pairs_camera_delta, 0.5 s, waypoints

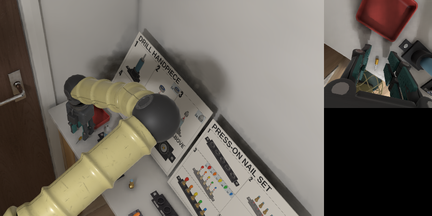R -282 75 1758, -7 60 80, 83 48 -29, 40. Camera 1505, 7 -60 -80

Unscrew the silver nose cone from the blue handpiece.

position x=+9 y=-35 z=-49 rotation rx=-4.0 ry=+34.3 rz=+45.9 grip=+3
